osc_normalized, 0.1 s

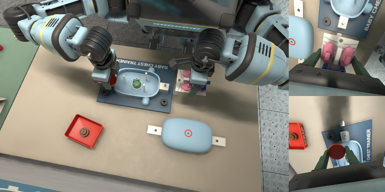R 394 -217 109, 1 -1 -100, -100 1 -1, 50. L 357 85 113, 0 1 -100, -100 1 0, 90. Base. Camera 692 -25 741, -37 -8 -92, -17 99 -2

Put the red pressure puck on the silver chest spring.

[-0.054, 0.130, -0.006, 0.000, 0.000, 0.000, 0.13, 0.000, 0.000, 0.000, 0.000, 0.000, 0.000, -0.60, 0.000, 0.000, 0.000]
